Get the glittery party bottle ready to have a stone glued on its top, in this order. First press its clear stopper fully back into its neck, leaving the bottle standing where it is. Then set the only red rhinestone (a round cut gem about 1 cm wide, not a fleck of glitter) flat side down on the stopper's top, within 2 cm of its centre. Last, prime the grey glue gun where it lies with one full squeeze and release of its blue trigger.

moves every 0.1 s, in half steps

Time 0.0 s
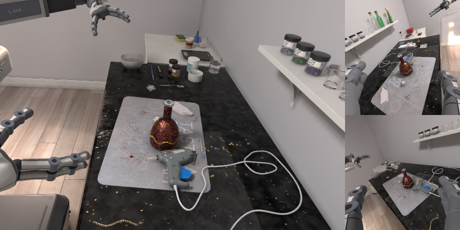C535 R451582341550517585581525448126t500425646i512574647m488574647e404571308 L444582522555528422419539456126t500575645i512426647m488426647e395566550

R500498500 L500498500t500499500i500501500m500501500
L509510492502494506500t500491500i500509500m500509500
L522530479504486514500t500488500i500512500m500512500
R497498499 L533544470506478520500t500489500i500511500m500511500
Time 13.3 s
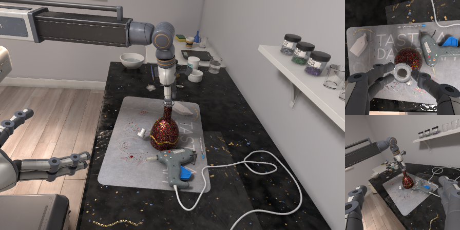C535 R451582341550517585581525448126t500425646i512574647m488574647e404571308 L510620449519597515492517402030t500524645i512478647m488477647e473562444

hold
hold
hold
hold
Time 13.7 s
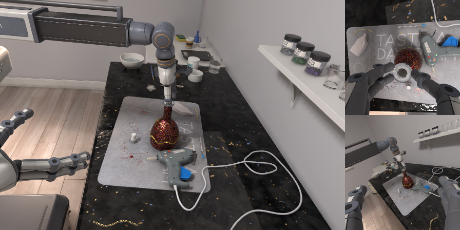C535 R451582341550517585581525448126t500425646i512574647m488574647e404571308 L510620449519597515492517402029t500524645i512478647m488477647e473562444

hold
R507510529495498510500t500506500i500494500m500494500 L497468502t500506500i500493500m500494500
R515522557492498521500t500512500i500488500m500488500 L495440503t500514500i500485500m500486500
R518530576489496531500t500511500i500489500m500489500 L483436514492500498500t500515500i500485500m500485500
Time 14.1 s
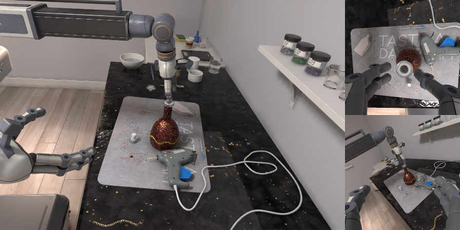C535 R453586349546525585579532448113t500434646i512565647m488565647e406571313 L509613449519597515492516402047t500533645i512469647m488469647e473557444

R521534584487496535500t500509499i500490499m500490499 L467448523485500498500
R521538589484498534500t500507500i500489500m500489500 L465466527476500496500i500495500
R517540589482500531500t500506500i500489500m500489500 L468482525468500494500
R514542588480500532500t500506500i500488500m500488500 L468490528465500494500
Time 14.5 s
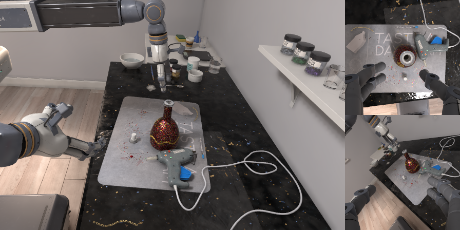C535 R457596367536545581570544444092t500443646i512552647m488552647e413568329 L502607454522597496492497400061t500540645i512462647m488462647e465551456

R512544585477500531500t500507500i500489500m500489500 L463490531463502495500
R511546583476502529500t500507500i500489500m500489500 L457492532462502493500
R512548585474504526500t500508500i500488500m500488500 L455492534462500493500
R512550585472506523500t500509500i500488500m500488500 L455492534463500495500
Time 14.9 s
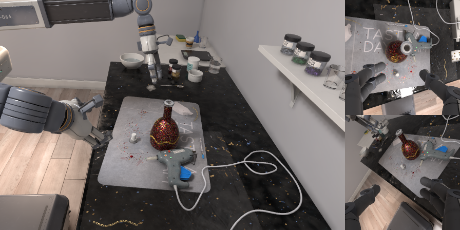C535 R460607385525566571559547435069t500452646i512538647m488538647e420567348 L494605460526591469491471405061t500540645i512462647m488461647e454552475

R513552584471506521500t500509500i500495500m500495500 L457492532463500495500
R514554586470508519500t500509500i500495500m500495500 L457494532465500494500
R517558586468508516500t500510500 L455494534465500494500
R520560587467506512500t500504499i500495499m500495499 L455494534463502495500
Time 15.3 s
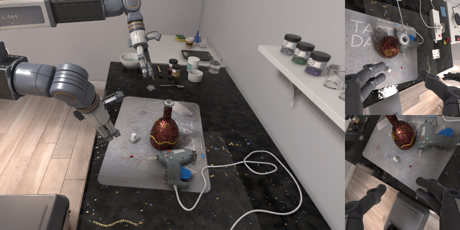C535 R464620403518584552550538422052t500463646i512532647m488532647e427569370 L484604467530579447489447416061t500540645i512462647m488461647e443557491

R523558588468506509500t500519495i500483496m500483496 L457492532463502495500
R522556590469506503500t500502500i500499500m500499500 L457494532463500495500
R520556591470506498500t500516497i500491498m500491498 L457494532465500494500
R519556592473504496500t500496502i500508502m500508502 L456494531465502494500
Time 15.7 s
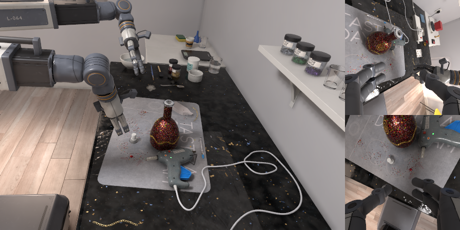C535 R469633422518594531546520413031t500475644i512523645m488523645e433574395 L476603474533561428486428433061t500540645i512462647m488461647e433565506

R517554594477502493500 L456494531462502493500
R513552594479500490500 L456494531462500493500
R510552591481500489500 L456494531465500494500
R513556572486500490500i500501500m500501500 L457494530465502494500
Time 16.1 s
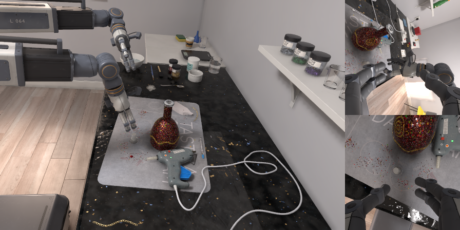C535 R473646442524596516546503411045t500469646i512531647m488531647e435582419 L466601480535538414482413454061t500540645i512462647m488461647e424575518

R515562550491500494500t500499500 L457496530463502495500
R514560526 L457496530463500495500
R512550511 L460494526468500494500
R507528503 L475494516481502496500
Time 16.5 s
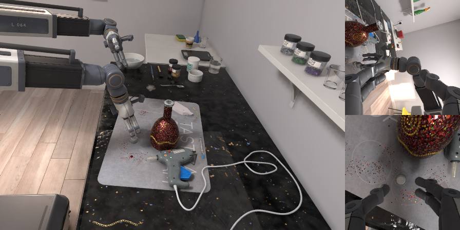C535 R476658447526596513546500411045t500468646i512531647m488531647e438593428 L458600486536514408478405477061t500540645i512462647m488461647e417587527

hold
R499498498
L498498497500500500500
hold
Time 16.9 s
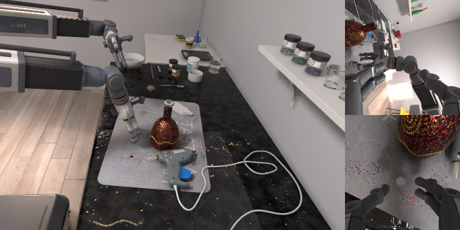C535 R476658447526596513546500411045t500468646i512531647m488531647e438594428 L458600486535512407478405479061t500540645i512462647m488461647e416588528

hold
R499494498 L498500497
hold
L500498496
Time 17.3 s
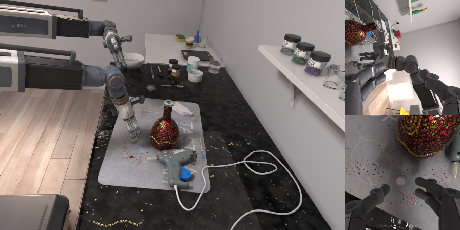C535 R476658447526596513546500411045t500468646i512531647m488531647e438594428 L458600486535512407478405479061t500540645i512462647m488461647e416588528

R497496499
hold
hold
R504518502t500505500i500494500m500494500
R509538506
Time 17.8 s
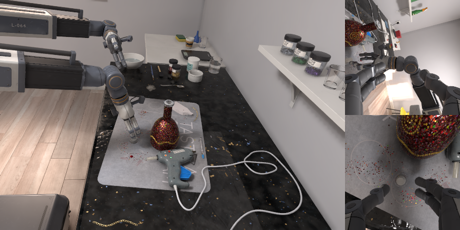C535 R476659448526596513546500411044t500469646i512530647m488530647e438595428 L458600486535512407478405479061t500540645i512462647m488461647e416588528

R509540506t500505500i500494500m500494500
R508530505t500505500i500494500m500494500
R503516501t500505500i500494500m500494500
Rt500505500i500494500m500494500
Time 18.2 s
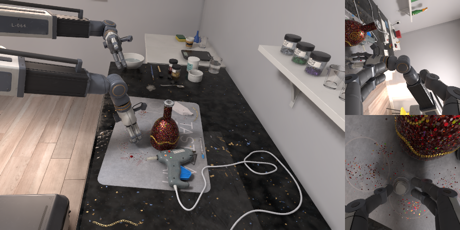C535 R478666449526596513546500411029t500476646i512522647m488522647e440601430 L458600486535512407478405479061t500540645i512462647m488461647e416588528

Rt500505500i500494500m500494500
Rt500505500i500494500m500494500
Rt500505500i500494500m500494500
Rt500505500i500494500m500494500
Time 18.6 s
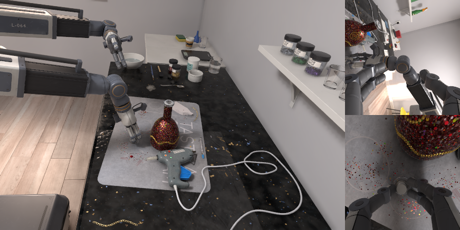C535 R478667449526596513546500411016t500482646i512515647m488515647e440601430 L458600486535512407478405479061t500540645i512462647m488461647e416588528

Rt500505500i500494500m500494500
Rt500501500i500494500m500494500
Ri500494500m500493499
Rt500500499i500499499m500492498
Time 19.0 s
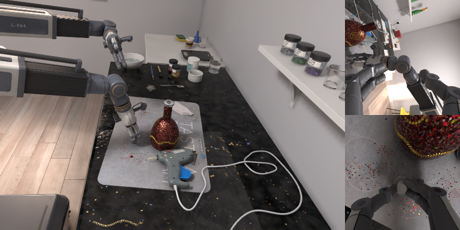C535 R478666449526596513546500411011t500482646i512509648m488512648e440601430 L458600486535512407478405479061t500540645i512462647m488461647e416588528

Rt500506498i500497498m500495498
Rt500512496i500494497m500494497
R497494499t500516494i500490496m500493497
R493468497t500515494i500489495m500492496
